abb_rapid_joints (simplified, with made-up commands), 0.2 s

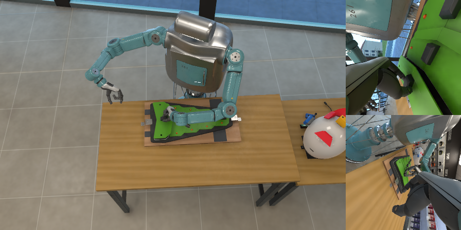R joints 33 63 -13 88 114 -87 -116, 468 -371 1002, 51 26 -82, -40 91 4, 29, tips 15 17 125, 15 78 125, 6 44 74. L joints 60 13 -62 83 95 -75 -112, 426 -71 922, 24 -53 -81, 91 42 0, 10, tips 15 -27 124, 16 -60 126, 6 -45 63. Torso joints 323. Base. Camera 1225 349 2601, -44 -20 -88, -37 93 -2
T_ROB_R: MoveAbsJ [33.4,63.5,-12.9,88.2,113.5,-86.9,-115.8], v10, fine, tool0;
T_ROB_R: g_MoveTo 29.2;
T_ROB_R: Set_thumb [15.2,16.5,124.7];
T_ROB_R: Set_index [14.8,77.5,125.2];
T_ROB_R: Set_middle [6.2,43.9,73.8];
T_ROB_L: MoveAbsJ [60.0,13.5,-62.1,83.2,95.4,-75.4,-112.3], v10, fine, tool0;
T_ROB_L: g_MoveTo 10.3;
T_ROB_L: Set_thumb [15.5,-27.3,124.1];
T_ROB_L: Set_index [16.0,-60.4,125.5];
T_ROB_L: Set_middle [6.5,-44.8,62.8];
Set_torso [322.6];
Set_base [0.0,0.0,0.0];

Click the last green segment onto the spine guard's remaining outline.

T_ROB_R: g_MoveTo 29.4;
T_ROB_R: Set_thumb [15.4,15.7,124.6];
T_ROB_R: Set_index [14.7,77.7,125.2];
T_ROB_R: Set_middle [6.3,44.0,73.9];
T_ROB_L: MoveAbsJ [59.1,13.4,-62.1,82.1,95.6,-75.3,-114.4], v30, fine, tool0;
T_ROB_L: g_MoveTo 0.0;
T_ROB_L: Set_thumb [17.1,-46.6,118.2];
T_ROB_L: Set_index [19.5,-41.5,118.4];
T_ROB_L: Set_middle [6.4,-44.8,62.7];
